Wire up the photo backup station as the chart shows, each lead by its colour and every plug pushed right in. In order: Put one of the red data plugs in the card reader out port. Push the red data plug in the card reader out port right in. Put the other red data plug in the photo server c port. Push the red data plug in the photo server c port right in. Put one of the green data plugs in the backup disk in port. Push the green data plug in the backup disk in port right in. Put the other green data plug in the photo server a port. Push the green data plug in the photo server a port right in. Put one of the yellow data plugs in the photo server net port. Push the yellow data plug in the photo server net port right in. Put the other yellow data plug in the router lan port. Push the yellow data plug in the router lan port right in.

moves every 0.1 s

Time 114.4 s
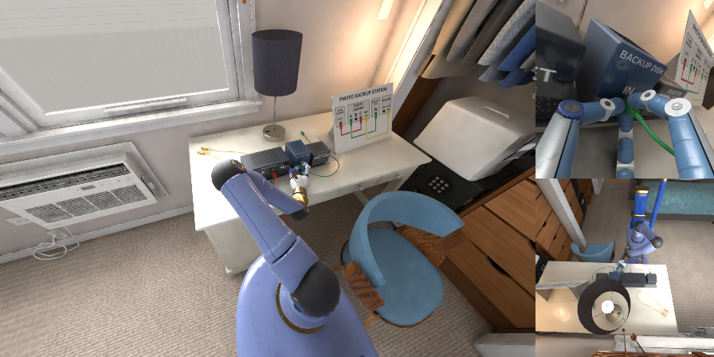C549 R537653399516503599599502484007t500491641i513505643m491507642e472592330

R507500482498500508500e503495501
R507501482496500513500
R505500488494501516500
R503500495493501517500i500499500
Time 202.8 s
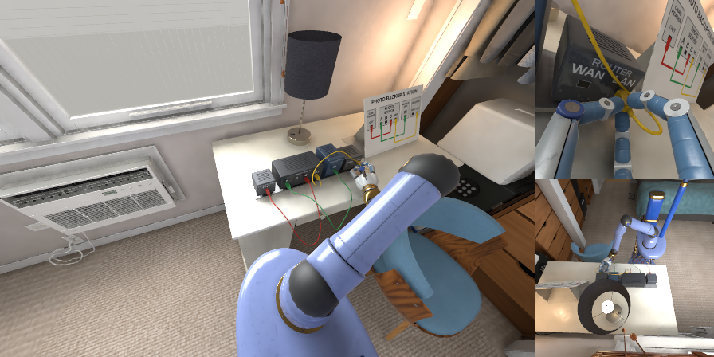C549 R608652400513513598599499487009t500490642i513505644m487504644e582569310

R503498492494502516500
R502499497494502518500t500495502i502502501m498503501
R501499499494502518500t500493503i503504502m496504502
R500498500493501518500t500493504i504504503m496505503
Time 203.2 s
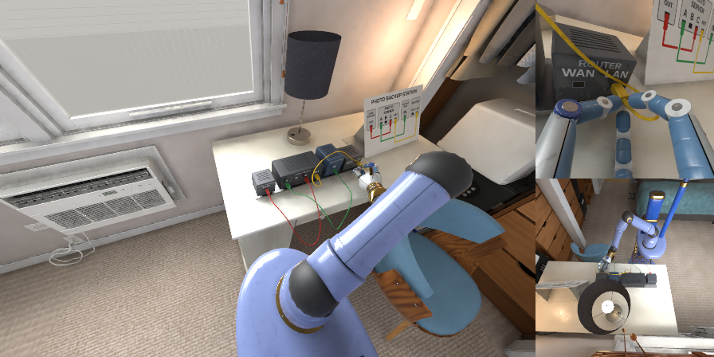C549 R609651398511523597597519484012t500487643i513506644m487505644e580564306

R501497501493501518500t500495503i503503502
R502498500493502518500t500497502m498502501
R501499500493502518500t500498501e501495490
R500498501494502519500m499501500
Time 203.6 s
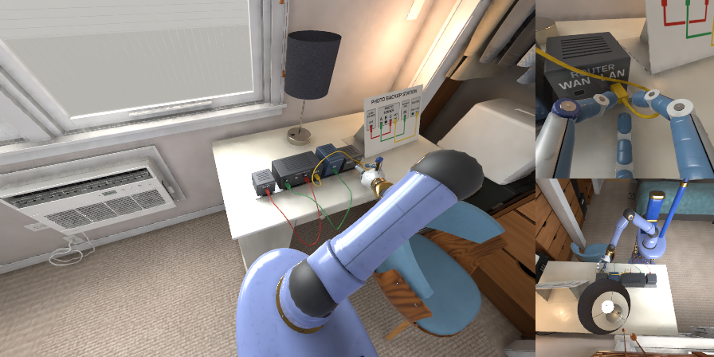C549 R609651398505537593587545478023t500481647i517509646m483509646e579561302

R501498500494502519500
R501499500493502518500
R501499500493502518500
R501498501493502518500
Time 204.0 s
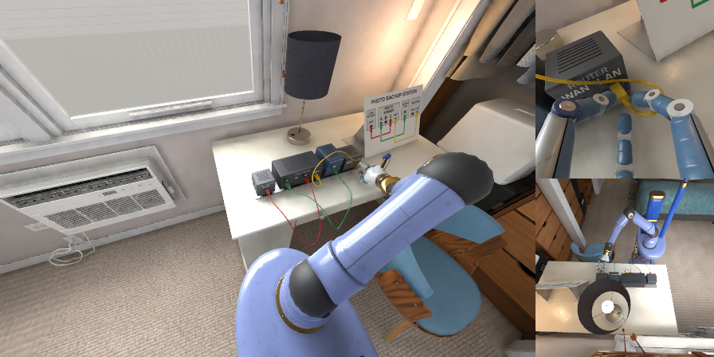C549 R610651398496546589571564470024t500480647i517509646m482510646e580560300

R501498501493502518500
R501499500493502519500
R501499500494502519500
R501499500494502519500
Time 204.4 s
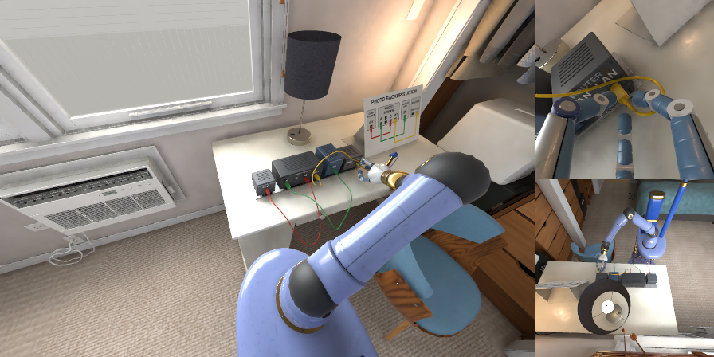C549 R610650398487551585554576462024t500480647i517509646m482510646e580561301

R501499501494502518500
R501499501494502518500
R501499501494502517500
R501499500494501514500
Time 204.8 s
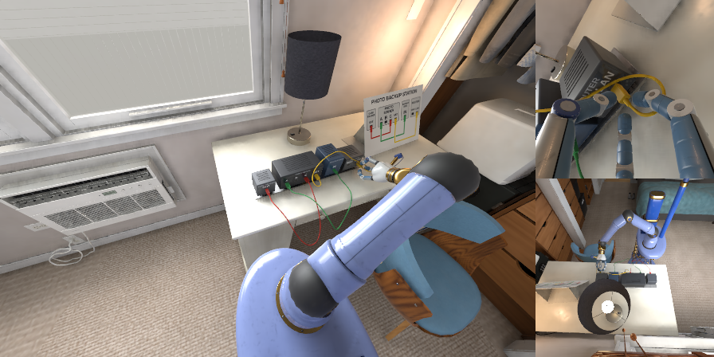C549 R610650399474554580529583453024t500480647i517509646m482510646e581564305

R501500500496501510500
R500499500498501506500
hold
hold
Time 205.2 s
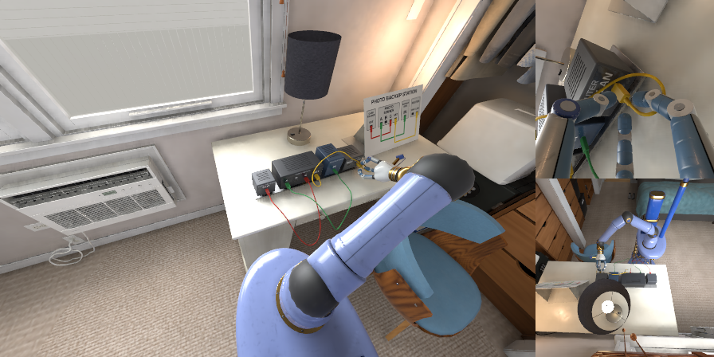C549 R610650399469555578520584449024t500480647i517509646m482510646e582566306

hold
hold
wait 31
R502492501
R506484501
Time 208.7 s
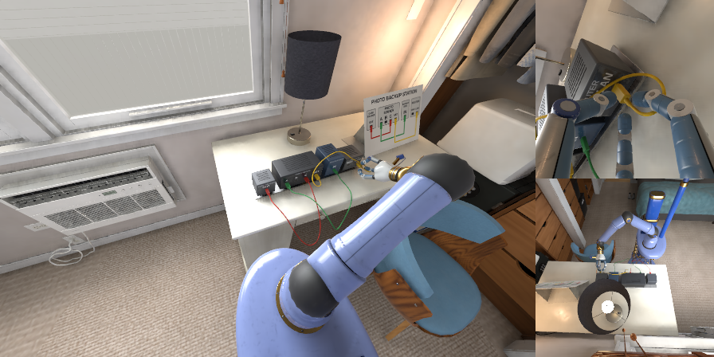C549 R610650399469555578520584449024t500480647i517509646m482510646e581565306

R514483504
R524487508
R530495512
R534500514
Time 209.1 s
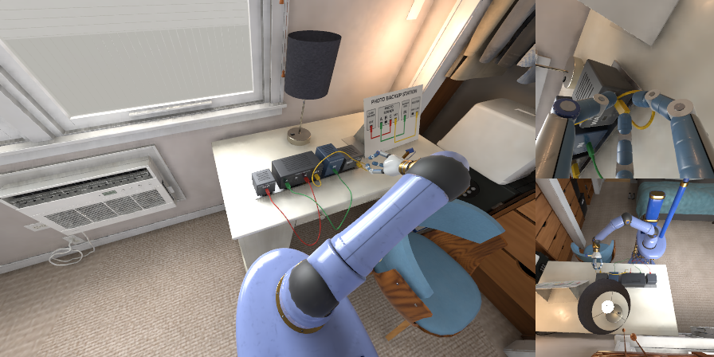C549 R620643402469555578520584449024t500480647i517509646m482510646e584570308

R532505515
R527510513
R519517510
R510523508
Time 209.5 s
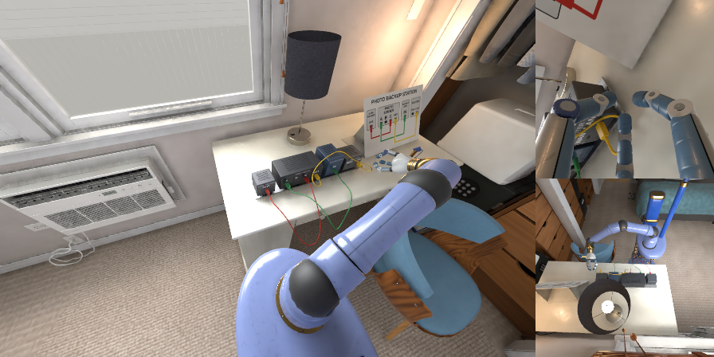C549 R631648407469555578520584449024t500480647i517509646m482510646e590585313

R500522504
R492517500
R485508496
R482500494500500499500
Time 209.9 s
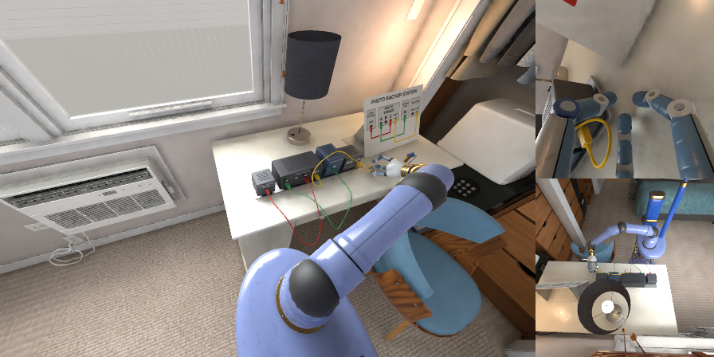C549 R629655408469554578520584449024t500480647i517509646m482510646e590586313

R487490495
R494482498
R496477499
R493476497
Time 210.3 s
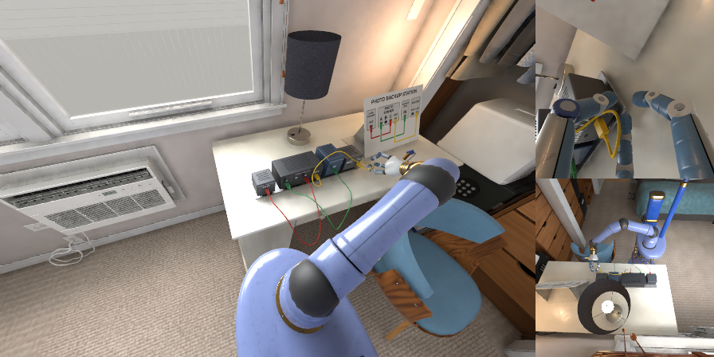C549 R625649406470555578520584449024t500480647i517509646m482510646e587578311

R488478495
R483482494
R479489492
R477495491
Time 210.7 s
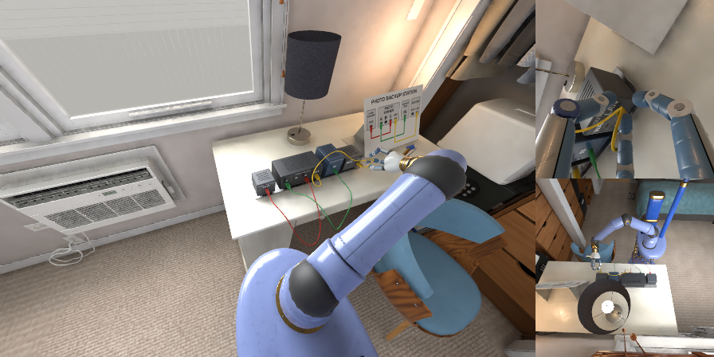C549 R619642404470555578520584449024t500480647i517509646m483511646e582568308

R477501490
R478505490m499498501
R481507490
R484508490
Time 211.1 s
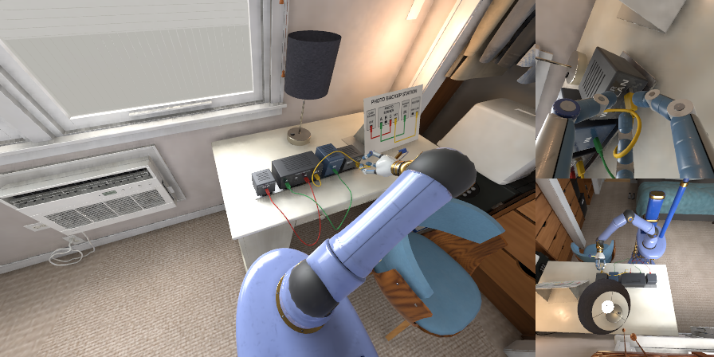C549 R610643400470555578521584449023t500480647i517509646m484510646e579562305

R491505494500500501500
Rm499501500
Rm500501499
hold
